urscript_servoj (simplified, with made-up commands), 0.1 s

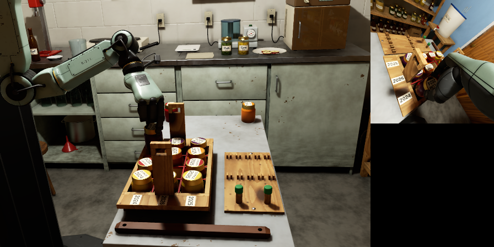R joints -32 -8 123 -34 -98 59, 448 107 132, 0 0 -100, 80 -60 0, 27, tips 20 24 148, 19 86 150, 8 54 76, -13 52 67. Torso joints 749. Base. Camera 952 -715 531, -40 83 -38, 91 42 -5
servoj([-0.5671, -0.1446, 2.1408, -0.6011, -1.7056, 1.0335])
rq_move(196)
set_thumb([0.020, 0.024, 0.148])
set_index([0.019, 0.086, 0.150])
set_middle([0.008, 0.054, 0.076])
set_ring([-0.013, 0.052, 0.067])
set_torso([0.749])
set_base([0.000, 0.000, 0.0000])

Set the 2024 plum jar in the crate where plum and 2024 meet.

servoj([-0.5759, -0.1336, 2.1213, -0.6178, -1.7112, 1.0323])
rq_move(229)
set_thumb([0.021, 0.040, 0.145])
set_index([0.021, 0.071, 0.147])
set_middle([0.008, 0.055, 0.076])
set_ring([-0.013, 0.051, 0.067])
set_base([0.000, 0.000, -0.0001])
